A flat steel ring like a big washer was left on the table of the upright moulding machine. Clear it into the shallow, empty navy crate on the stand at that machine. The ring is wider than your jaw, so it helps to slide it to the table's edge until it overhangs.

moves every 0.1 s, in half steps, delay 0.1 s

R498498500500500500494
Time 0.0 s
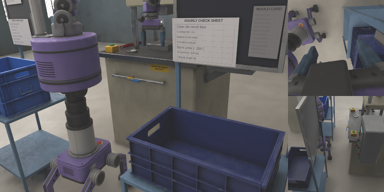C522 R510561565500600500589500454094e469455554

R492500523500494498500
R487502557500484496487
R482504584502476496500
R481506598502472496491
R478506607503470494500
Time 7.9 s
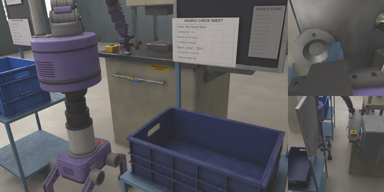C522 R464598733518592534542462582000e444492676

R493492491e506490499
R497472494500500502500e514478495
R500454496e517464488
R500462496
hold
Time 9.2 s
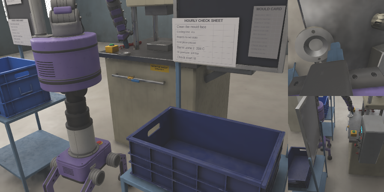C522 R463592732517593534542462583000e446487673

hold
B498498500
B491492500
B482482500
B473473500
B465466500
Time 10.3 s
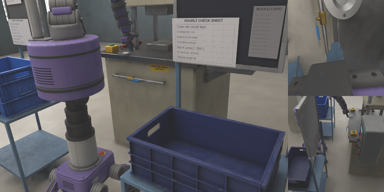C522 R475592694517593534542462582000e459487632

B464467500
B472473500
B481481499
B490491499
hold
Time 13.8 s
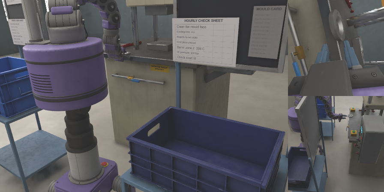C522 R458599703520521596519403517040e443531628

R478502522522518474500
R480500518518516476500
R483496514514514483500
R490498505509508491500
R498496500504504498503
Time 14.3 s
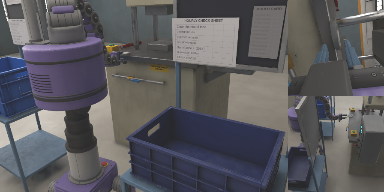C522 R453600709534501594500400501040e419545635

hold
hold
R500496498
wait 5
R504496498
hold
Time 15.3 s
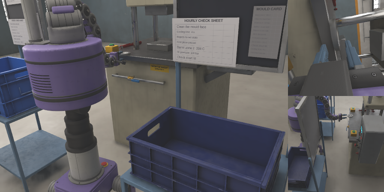C522 R452600709535500594500400500043e418545635

hold
R500498500500500500491
R506498516
R509498529502498500492
R511500531
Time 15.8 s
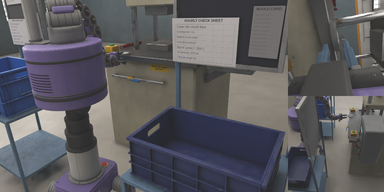C522 R453601712535500594500400500030e418547636

R510496525
R503494512
hold
R500496498500500500471
hold
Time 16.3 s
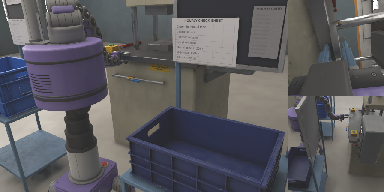C522 R455601716535499594500400499024e418548637

hold
R502498498
hold
hold
R502482496
R501462494498502502500
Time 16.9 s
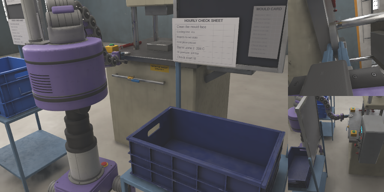C522 R455601716535499594500400500014e418548637

R509440487498502502500
R524430476496502500500
R548436457492506503500
R567452441486512505500
R572472435482512506500
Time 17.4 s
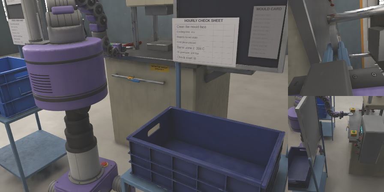C522 R461588709539508592503400508014e430529633

R570482435484510506500e600460450
R566488431485512508500e593466449
R564488434485512508500e585466446
R564490430483512508500e579466448
R561488426483512510500e576462452
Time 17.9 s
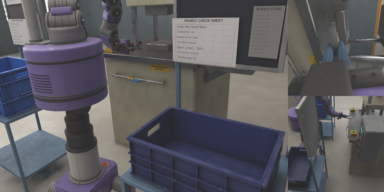C522 R480585688548530582514405526014e461513613

R563488420483512510500e572460453
R561490408481514512500e570458437
R565488403479516512500
R558490398477516514500
R554488396479516516500
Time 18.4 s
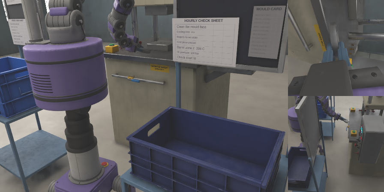C522 R495583664553552567530414542014e479500595

R550488391480518518500
R546490389478518518500
R537488388478518518500
R529488385478518520500
R527486383480520520500
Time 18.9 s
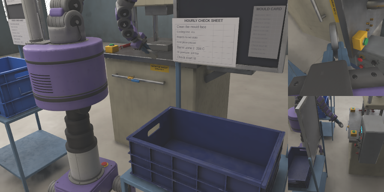C522 R505581634550574546553432552014e488484577

R519488382480520522500
R513488382480520524500e507442445
R509486381480522524500e503442451
R503486381482522526500e497440472
R499486384482522526500e493438487
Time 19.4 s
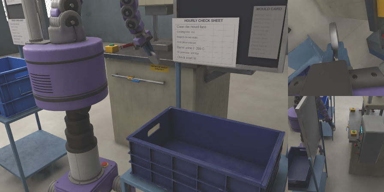C522 R508579602536590523575457550014e489467564

R497486382484524526500e493448491
R493490382486526523500e491458495
R493490382488528523500
R493490382490528521500
R493492384494530519500
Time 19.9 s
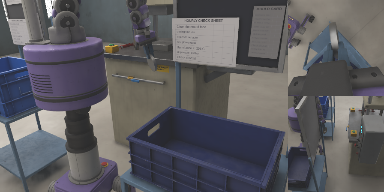C522 R506578570517598506593482533014e488456560

R493494384496530517500
R497498384495532513500
R501502385497534506500
R509508389498534502500
R522512391500534498500
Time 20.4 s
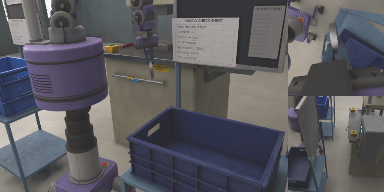C522 R505579539507600501600493504014e493457541

R536516398499530494500
R549520403497526490500
R557524408497524488500
R568522411496522484500
R572522411496520482500
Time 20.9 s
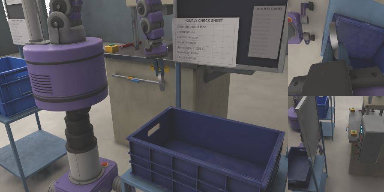C522 R520586514515599497597484480014e500465517

R570524415496516484500
R572522415494514484500
R566524413494514484500
R564528413494514482500
R562534412494514482500e507556425
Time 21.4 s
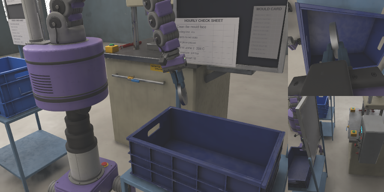C522 R539595491527596491590471468014e505477500

R556544416494512482500
R552552419492512483500
R545558427492510485500
R537558442493508487500
R530552453493506489500
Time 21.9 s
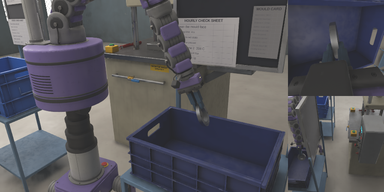C522 R552610472537591484583459462014e506493486

R517538468495504492500
R506522479495502494500e501542512
R504516483495502494500e511530507
R505518487498502496500e518526502
R505520489498502496500e522528500
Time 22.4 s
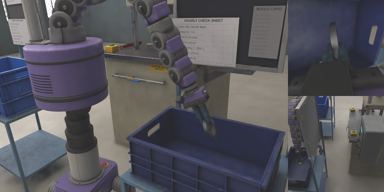C522 R556620465542589480580454461014e506508487

R507518491e520524498
R505518491500500496500e520528496
R511536487497500494500
R520568480495502490500
R526586481495502488500
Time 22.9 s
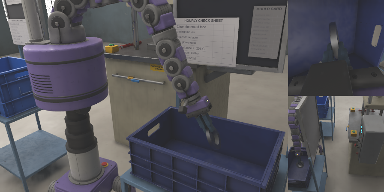C522 R561632461545586477577449461014e513522487

R523586488495500490500
R517570492495498490500
R515550492497500490500
R508530495
R504508498498500496500
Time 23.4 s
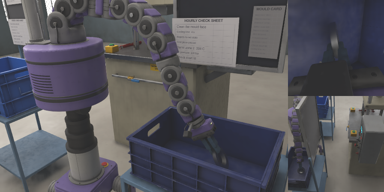C522 R566651459550583475574444462014e514544488

hold
hold
hold
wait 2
R496494502
hold
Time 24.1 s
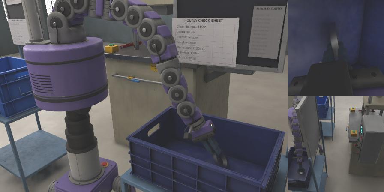C522 R566652459551582475573443463014e514544488

hold
hold
R498498500
R498502500
R498506500
R498506500
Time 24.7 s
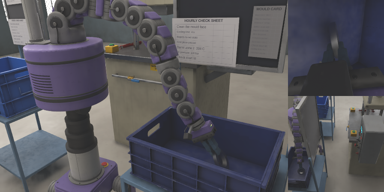C522 R566652459551582475573443463014e514545489

R498504500
R498504500
R498494500
hold
hold
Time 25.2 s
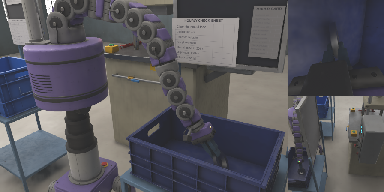C522 R566654459552582474573442463014e514547489

hold
hold
hold
R500496500500500500515
hold
hold
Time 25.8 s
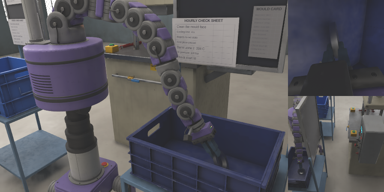C522 R566654459551582475573443463023e514546489

hold
R498500500500500498514
R498506500
R498512500500500500519
R496518500
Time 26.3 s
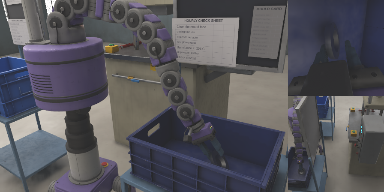C522 R566655459551582475573443463043e514548489

R494522503500500500514
R490524505
R485520508
R481512510
R475506512
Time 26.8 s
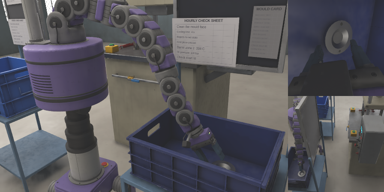C522 R564661460551582475573443463066e513554490

R471502515
R471490513
R477466510
R479446508500500500504
R479428508
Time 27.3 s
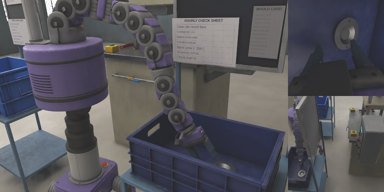C522 R557658463551582475573443463066e511547491

R477414510500500500514
R479404510
R481400508500500502511
R479400508e465404471
R479398510500500500505e460406464
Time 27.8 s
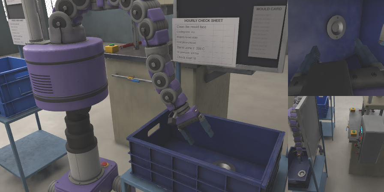C522 R551633466551582474573443463090e504521487

R479402510e456414464
R481408508
R486420505
R488438505
R494468501502498500500
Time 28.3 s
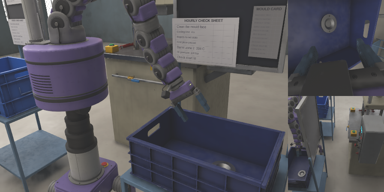C522 R547611469551582474573442463094e496503480

hold
hold
hold
hold
hold
hold
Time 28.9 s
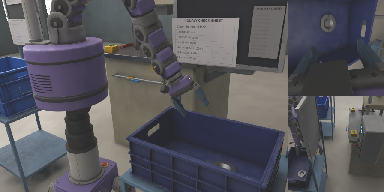C522 R546608468551582475573443463094e494499479

hold
hold
hold
R496498500
hold
R498496500
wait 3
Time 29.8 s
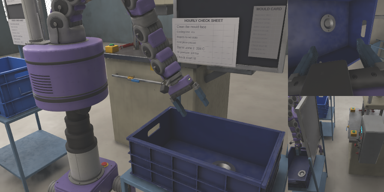C522 R546607468551582475573443463094e494499479

hold
hold
hold
hold
hold
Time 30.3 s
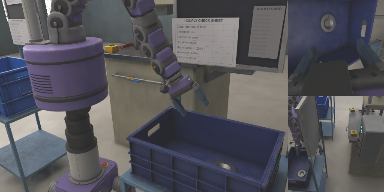C522 R546607468551582475573443463094e494499479

done
